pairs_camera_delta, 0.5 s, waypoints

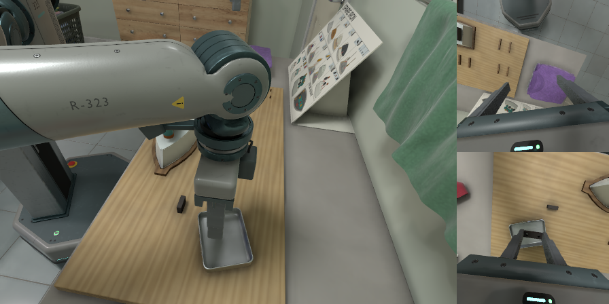R -18 111 427, -6 73 68, 12 -68 73, 49. L 5 -483 791, -7 73 68, -28 -67 69, 128. Base. Camera 448, 6 -73 -68

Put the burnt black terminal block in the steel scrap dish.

R: position x=-6 y=+17 z=-5 rotation rx=+0.8 ry=-11.9 rz=-10.7 grip=-10 | L: position x=+0 y=+0 z=+0 rotation rx=+0.1 ry=+0.0 rz=+0.1 | base forward=+0 left=+0 turn_left=+0.0
